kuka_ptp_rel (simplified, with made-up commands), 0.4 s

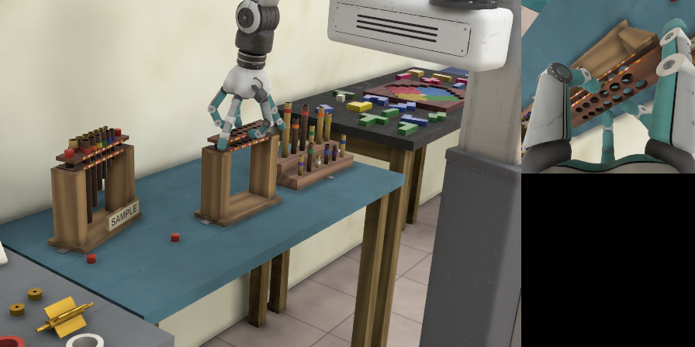R joints -12 51 116 1 6 -1, 510 98 793, 12 3 -99, 97 21 12, 45, tips 0 -31 132, 102 -33 138, 18 24 133, -18 24 133, -102 -34 138. Torso joints 770. Base. Camera -609 1001 1223, 71 -61 -34, -64 -77 5

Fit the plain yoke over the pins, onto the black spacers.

PTP_REL {A1 -0.12, A2 0.27, A3 -0.15, A4 -0.05, A5 -0.13, A6 0.17}
GRIP(40.6)
